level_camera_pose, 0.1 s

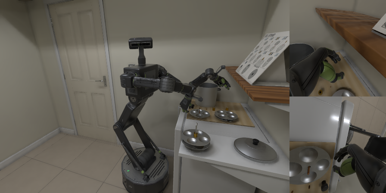R 352 536 1135, 42 67 61, -70 67 -26, 17, tips 14 31 124, 24 63 125, 6 63 125, -10 41 66, -21 39 60. L 689 369 1181, 59 73 -34, -51 1 -86, 39, tips 15 -20 124, 24 -74 126, 6 -73 126, -10 -41 66, -22 -39 59. Base. Camera 1450, -1 34 94, 100 4 0
R588634534542567561430567474017t500500500i500500500m500500500r500500500l500500500 L672592545559573466449501414039t500500500i500500500m500500500r500500500l500500500 B500500500

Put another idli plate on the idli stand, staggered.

R589635528545580539425557468017r500500499
